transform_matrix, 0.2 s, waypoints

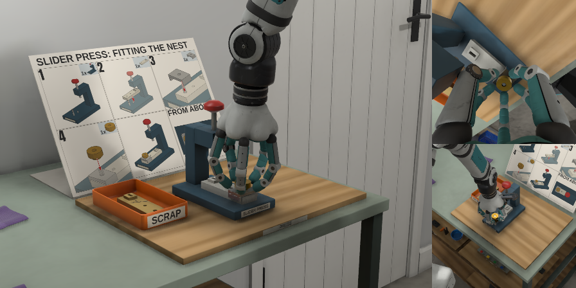R 571 -82 70, 10 -4 -99, -79 60 -11, 39, tips 0 -28 146, 27 -9 146, 16 22 146, -16 23 146, -26 -8 147. Base. Camera 120 996 475, 41 -87 -28, -91 -42 -1
matrix: -0.604 -0.791 0.098 0.571 -0.796 0.603 -0.045 -0.082 -0.024 -0.105 -0.994 0.070; gripper: 0.039; thumb: 0.000 -0.028 0.146; index: 0.027 -0.009 0.146; middle: 0.016 0.022 0.146; ring: -0.016 0.023 0.146; little: -0.026 -0.008 0.147
base: 0.000 0.000 0.000

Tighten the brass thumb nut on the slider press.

matrix: -0.606 -0.789 0.101 0.571 -0.795 0.605 -0.045 -0.082 -0.025 -0.108 -0.994 0.070; gripper: 0.033; thumb: 0.000 -0.023 0.146; index: 0.023 -0.008 0.146; middle: 0.013 0.018 0.146; ring: -0.014 0.019 0.146; little: -0.021 -0.007 0.147
